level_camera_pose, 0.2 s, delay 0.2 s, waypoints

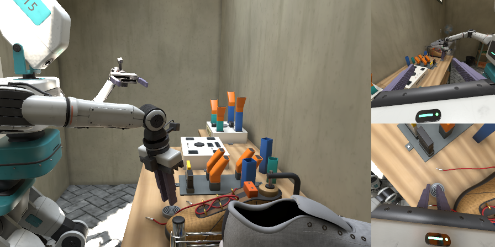R -45 389 727, 16 97 19, 73 2 -68, 20. L -257 108 1340, 49 15 -86, -86 -7 -50, 128. Base. Camera 431, 0 22 98, 100 -1 0
R489597432516597519573502432020 L436527585549515414414493450128 B500500500

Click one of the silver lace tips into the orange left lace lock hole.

R496598436517598507515505401026
